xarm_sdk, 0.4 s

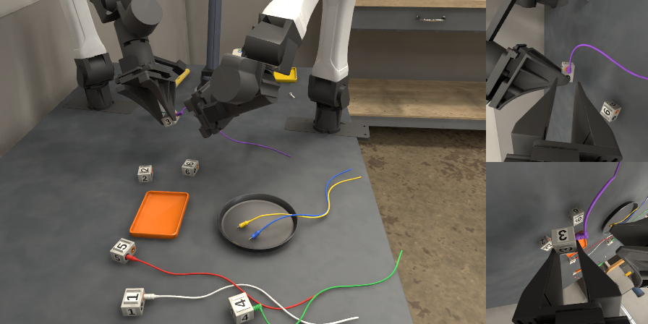R 248 -26 90, 49 38 -78, -6 91 41, 24. L 239 34 117, -17 -87 -47, 7 46 -88, 25. Camera 897 274 464, -80 -17 -57, -21 98 -1
right.set_servo_cartesian([247.9, -25.9, 90.2, 152.3, 28.3, 170.1])
right.set_gripper_position(277)
left.set_servo_cartesian([238.8, 34.1, 116.7, -118.0, -1.0, 169.2])
left.set_gripper_position(288)

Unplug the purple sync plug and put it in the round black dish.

right.set_servo_cartesian([247.9, -26.2, 90.1, 152.4, 28.3, 170.1])
right.set_gripper_position(163)
left.set_servo_cartesian([243.5, 23.5, 113.2, -116.3, -2.0, 170.7])
